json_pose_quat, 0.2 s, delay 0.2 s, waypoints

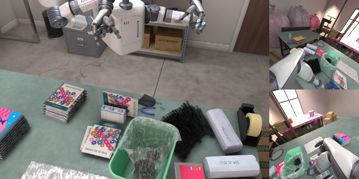R 392 -276 495, 75 9 -66, 8 -100 -4, 58, tips 15 -4 124, 15 96 125, 6 44 75, -10 40 66, -21 39 60. L 433 126 483, 13 -79 -60, -98 -18 3, 96, tips 15 12 123, 21 -106 124, 4 -106 125, -13 -107 122, -28 -104 102. Camera 1192 -614 977, -64 38 -66, 50 86 0
{"right": {"position": [0.392, -0.276, 0.495], "rotation": [0.035, -0.909, -0.028, -0.414], "gripper": 0.058, "thumb": [0.015, -0.004, 0.124], "index": [0.015, 0.096, 0.125], "middle": [0.006, 0.044, 0.075], "ring": [-0.010, 0.040, 0.066], "little": [-0.021, 0.039, 0.060]}, "left": {"position": [0.433, 0.126, 0.483], "rotation": [0.297, 0.693, -0.565, 0.335], "gripper": 0.096, "thumb": [0.015, 0.012, 0.123], "index": [0.021, -0.106, 0.124], "middle": [0.004, -0.106, 0.125], "ring": [-0.013, -0.107, 0.122], "little": [-0.028, -0.104, 0.102]}}

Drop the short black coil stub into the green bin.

{"right": {"position": [0.405, -0.214, 0.415], "rotation": [0.034, -0.919, -0.052, -0.390], "gripper": 0.031, "thumb": [0.015, 0.015, 0.107], "index": [0.016, 0.075, 0.107], "little": [-0.022, 0.038, 0.061]}, "left": {"position": [0.433, 0.127, 0.483]}}
